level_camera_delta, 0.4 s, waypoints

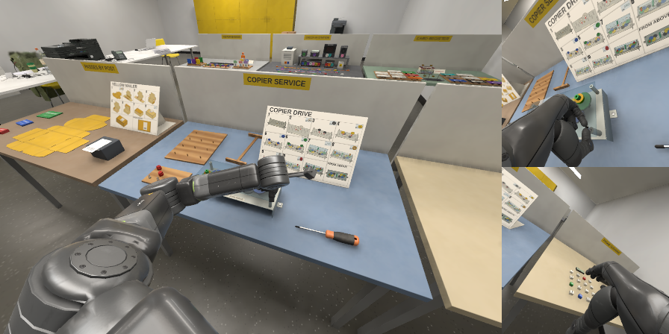R 567 375 -17, 24 91 35, 51 -42 75, 96, tips 15 -12 123, 21 106 124, 4 106 125, -13 107 122, -28 104 102. L 55 494 434, 1 100 -3, 7 -3 -100, 0, tips 17 -35 106, 19 -54 108, 7 -44 67, -10 -41 60, -22 -40 54. Base. Head 37 38. Camera 597, -1 64 77, 100 2 0

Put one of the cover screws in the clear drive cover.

R500500500500500500500t500500500r500500500 L500502500t500496498i500503498m500500500r500500500l500500500 B500500500
